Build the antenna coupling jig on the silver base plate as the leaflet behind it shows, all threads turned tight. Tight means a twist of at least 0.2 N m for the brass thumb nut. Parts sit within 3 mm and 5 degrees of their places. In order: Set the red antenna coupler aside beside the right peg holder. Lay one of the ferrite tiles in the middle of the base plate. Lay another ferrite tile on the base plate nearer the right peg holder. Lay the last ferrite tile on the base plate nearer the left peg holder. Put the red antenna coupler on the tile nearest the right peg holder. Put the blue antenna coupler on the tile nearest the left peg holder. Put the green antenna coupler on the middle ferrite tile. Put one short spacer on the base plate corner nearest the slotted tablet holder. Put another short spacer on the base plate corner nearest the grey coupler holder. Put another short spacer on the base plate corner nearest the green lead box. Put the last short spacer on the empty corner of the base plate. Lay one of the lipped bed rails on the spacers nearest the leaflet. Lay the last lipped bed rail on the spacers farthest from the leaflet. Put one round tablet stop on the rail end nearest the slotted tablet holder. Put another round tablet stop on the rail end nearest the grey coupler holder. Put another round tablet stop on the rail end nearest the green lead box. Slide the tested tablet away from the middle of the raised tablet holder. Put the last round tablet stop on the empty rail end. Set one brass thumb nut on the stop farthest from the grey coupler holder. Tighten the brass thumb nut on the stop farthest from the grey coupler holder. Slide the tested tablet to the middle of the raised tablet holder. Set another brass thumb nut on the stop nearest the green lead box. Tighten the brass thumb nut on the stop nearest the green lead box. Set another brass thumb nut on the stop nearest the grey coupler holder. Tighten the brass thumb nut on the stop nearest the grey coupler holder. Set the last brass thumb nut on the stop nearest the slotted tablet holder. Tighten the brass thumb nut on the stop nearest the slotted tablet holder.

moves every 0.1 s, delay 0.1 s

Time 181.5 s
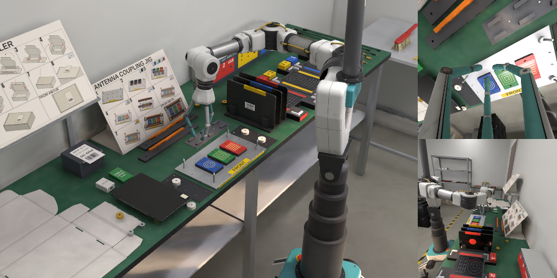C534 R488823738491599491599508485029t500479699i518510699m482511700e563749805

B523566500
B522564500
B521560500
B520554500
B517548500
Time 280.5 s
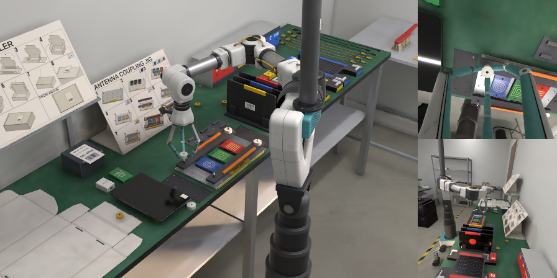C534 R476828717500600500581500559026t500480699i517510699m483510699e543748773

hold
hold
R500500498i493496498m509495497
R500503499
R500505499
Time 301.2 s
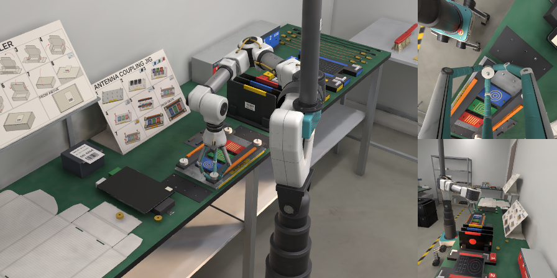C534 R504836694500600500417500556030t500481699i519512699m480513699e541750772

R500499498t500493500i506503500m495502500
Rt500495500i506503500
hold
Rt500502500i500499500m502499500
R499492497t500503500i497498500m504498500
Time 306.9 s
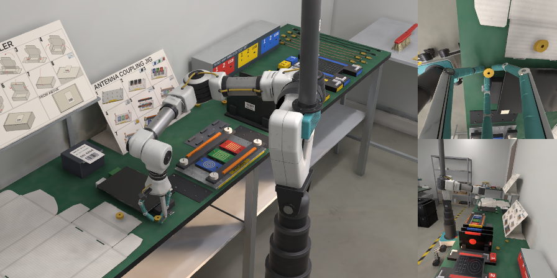C534 R456844643495599510456489589021t500486699i516509700m484508700e492757718

R507464505
R511464509499496500500
R515470514499489499500
R521476522499480498500
R528479530499471498500
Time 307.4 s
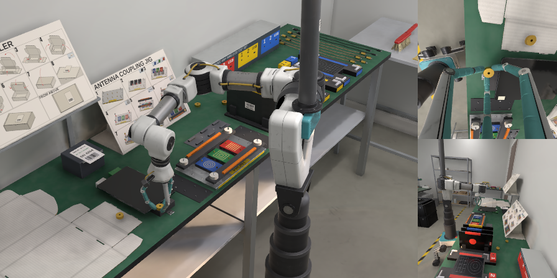C534 R459832646495599509453490588021t500486699i516509700m484508700e493750723

R538482540499462498500
R545486547499456499500t500504499m511497497
R550490552500453499500
R552495554500452499500
R552497554500452499500
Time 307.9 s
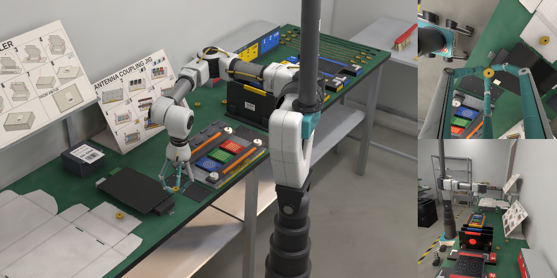C534 R476825664492600503412491547021t500486699i516509700m484509700e509744749

R551499553500452500500
R548500550500454500500
R545501546500457501500
R539502539501463501500
R532502532501470501500
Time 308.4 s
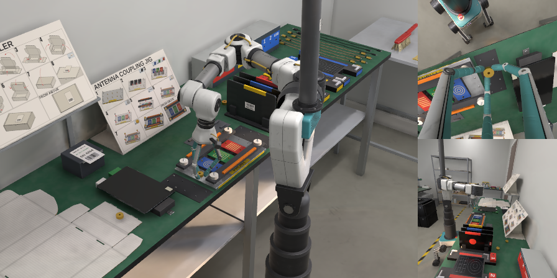C534 R494825683491600498401491490021t500486699i516509700m484509700e531743767

R523502523501477501500
R516502516501484500500
R511503510501489500500
R507504506501493500500
R504503503i489497497m510496497
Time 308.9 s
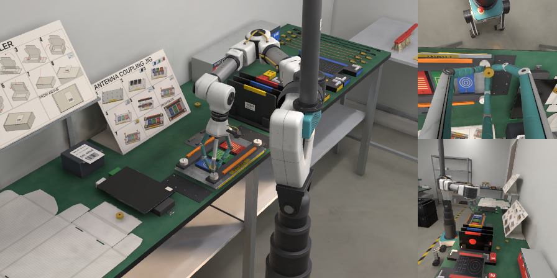C534 R504827694490599495410489457021t500486699i516509700m484509700e549744776

R502503501
hold
hold
hold
hold
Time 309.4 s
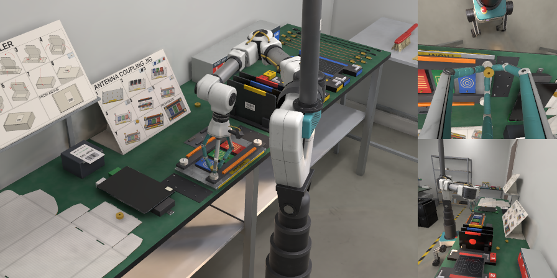C534 R505828695490599496411489455021t500486699i516509700m484509700e550744776

R501500499
R501502498
R502504498e505498503
R501505498e504500502
R501504499
R501504499500500500500
R501504499
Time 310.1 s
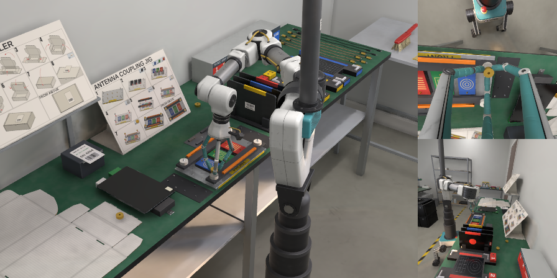C534 R505830695490599496411489455021t500486699i516509700m484509700e550744776

R500504498
R500499499
hold
R500498499
hold
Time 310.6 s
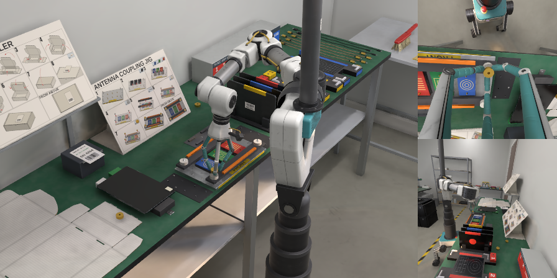C534 R505830695490599495411489455021t500486699i516509700m484509699e550745776

hold
hold
Rt500503500i490496498m510497497
R501500498t500502500i492497498m508498497
R501503498
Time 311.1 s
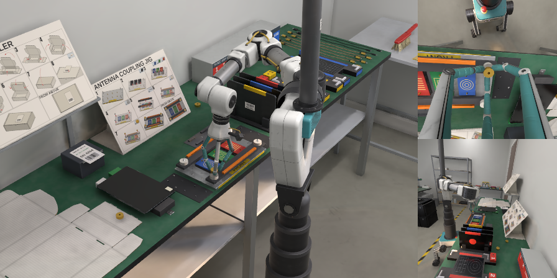C534 R505830695490599495411489455021t500486699i516509700m484509699e550745776

R501504498i491496497
hold
hold
hold
Rt500501499i494497498m506498498
Rt500501500i498499500m502499500
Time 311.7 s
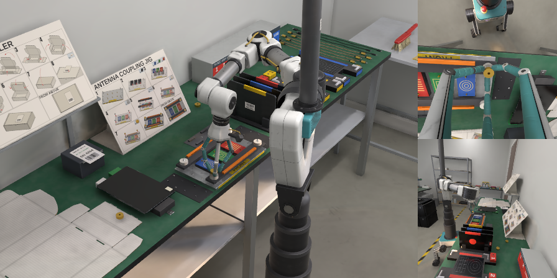C534 R505831695490599495411489455023t500485699i516510700m482510700e550745776

Rt500499500i501500500m499500500
Rt500498500i501501500m499501500
Rt500497500i502501500m499501500
Rt500497500i502501500m498501500
Rt500494501i503502500m497502500
R500499498i502501500
Rt500496500m499501500
Rm501500500
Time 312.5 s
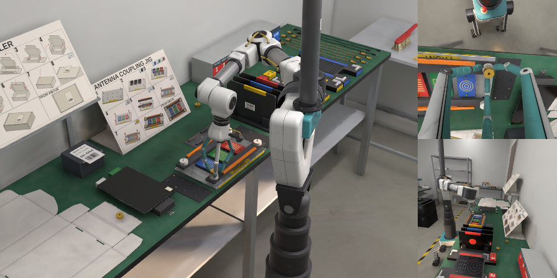C534 R505831694490599495411489455033t500478700i520512700m479512700e550745776

R500499499500499500500
R500499498501496499500i500500499
R499499498502491497500
R498499497503486495500
R496499497504482494500
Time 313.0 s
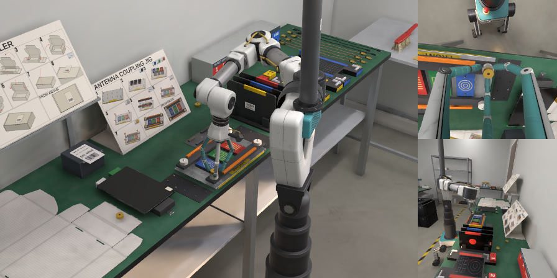C534 R505831694493600496414491450033t500477699i520512699m480512700e549745776

R496499497504483494500
R497499497504485495500
hold
hold
hold
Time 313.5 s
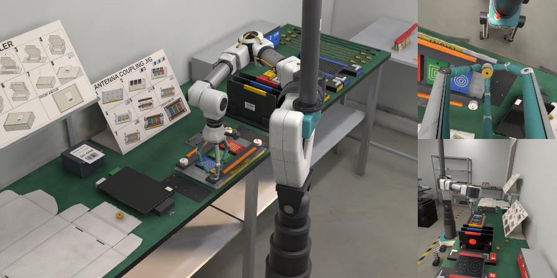C534 R504831694500600500425500434033t500477699i520512699m480512700e541744773

Rt500503500i498498500m503498500
Rt500505500i497498500m504497500
Ri497498500m504497500
Rt500504500i496498500m504498500
Rt500501500i498499500m503498499
Rt500505498i494497498m508495497
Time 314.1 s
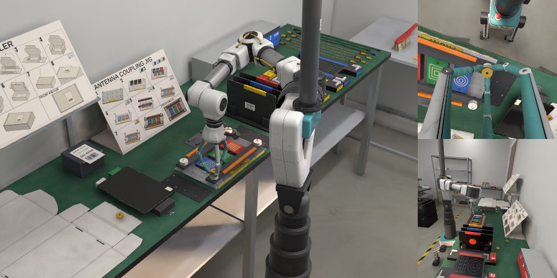C534 R504831694500600500425500433022t500483699i515509699m484509699e541744773

Rt500503499i497498499m505497498
Ri497498499
Rt500503499i496498499m506496498
Rt500505498i495497498m507495497
Rm508495497
Ri495496498
hold
R501498499500515500500
R501499499500539500500
R500499499500560500500e505504502
R500499499500572500500
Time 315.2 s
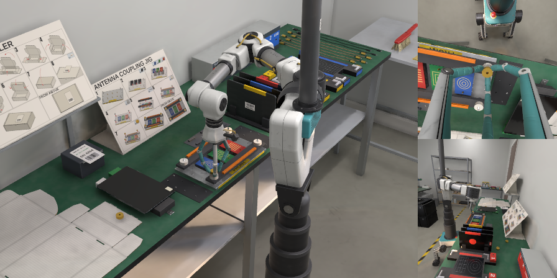C534 R504832694500600500408500461022t500483698i515508699m485510699e542745773

R500499499500576500500i494498498m506493498
R501499498500578500500
R501498498500578500500e505506502
R500499498500578500500
R500499499500578500500
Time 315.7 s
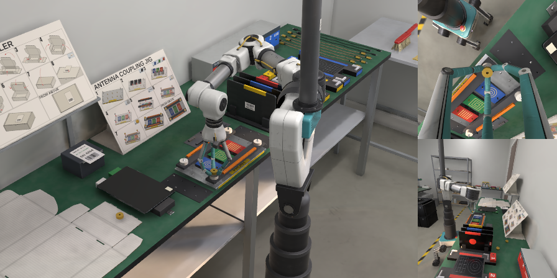C534 R504832694500600500416500554022t500483698i515508699m485510699e542748773

R501499499500578500500
R501498499500578500500e505506501
R501499498500578500500
R500499498500578500500i492498498m506492497
R501499498501578500500t500504499i493498498m505492497
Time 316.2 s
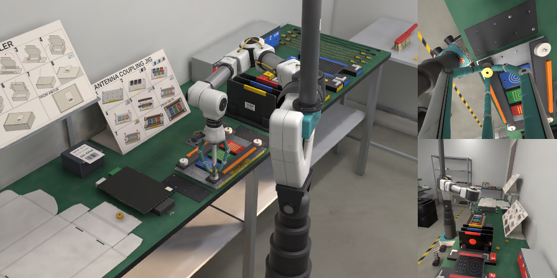C534 R504832694500600500521500598022t500483698i515509699m485510699e543751773

R501499498501578500500t500505499i492497498m506491497e504506502
R500499498500578500500t500506499i491496497m508492497
R500498498500578500500t500507498i489495496m509491496
R500499498500578500500
R500499498500578500500t500507498
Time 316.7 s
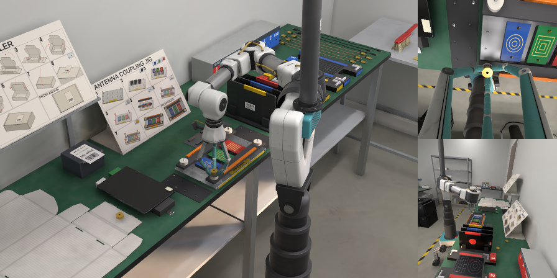C534 R504832694500600500593500537021t500483699i515509698m485509699e543754773

R500499498500578500500i490496497e505507501
R500498498500578500500
R500498498501578500500
R500499498501578500500
R500499498500578500500e507509501
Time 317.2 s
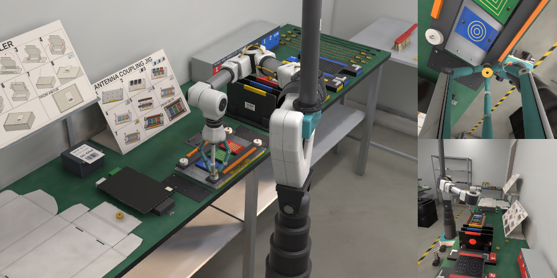C534 R504832694500600500575500434021t500483699i515509698m485509699e544758773

R500499498500578500500
R500499498500578500500i491495497m508491497
R500499498500548500500t500503499i496498499m504496499
R500499499500500500500t500501500i500501500m500501500e504497502
R500498499500456500500t500499500i501501500m499501500
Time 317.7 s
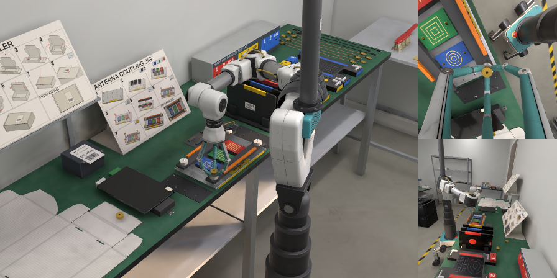C534 R504832694500600500490500401022t500482699i515508699m485509699e545762772

R500498499500432500500t500499500i501501500m498501500
R501499498500424500500t500499500i501500500
R500499498500422500500e501489503
R501499499500422500500
R501499499500422500500
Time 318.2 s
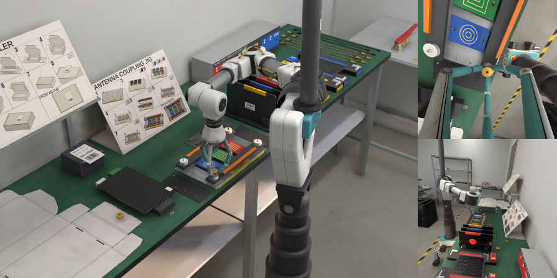C534 R504832694500600500574500433026t500480699i517510699m483510699e544759772

R501499499500422500500
R501499499500421500500e502490503
R500499499500421501500t500499500i501500500m499501500
R500499499500421501500
R501499498500421500500t500499500m499501500
